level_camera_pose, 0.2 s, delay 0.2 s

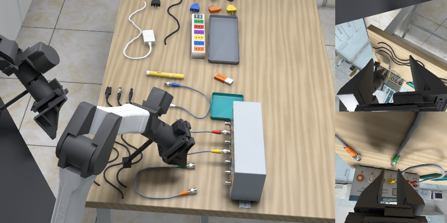R 67 1168 966, 71 70 10, -16 1 99, 26. L -284 1114 1016, 57 73 -37, -13 53 84, 75. Camera 1210, 2 71 70, 100 -2 0
R517792492571570510484501599026 L429778504557573463487553584075

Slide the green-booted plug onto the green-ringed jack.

R517793492
